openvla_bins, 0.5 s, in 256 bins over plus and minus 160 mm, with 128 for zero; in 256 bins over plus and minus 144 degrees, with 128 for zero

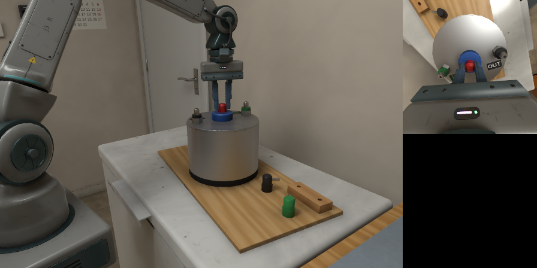R 59 -84 824, 4 94 33, -99 8 -9, 22. Camera 416, -4 -94 -33

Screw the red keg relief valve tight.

128 128 127 129 146 134 1
